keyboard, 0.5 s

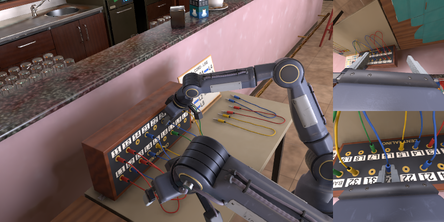R -48 659 1021, -45 83 32, -58 0 -82, 12. L -28 506 494, -27 80 54, -89 0 -45, 110. Base. Camera 832, -4 51 86, 100 8 0

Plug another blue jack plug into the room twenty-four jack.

R> d2 f1 s2 z16 L> a1 w1
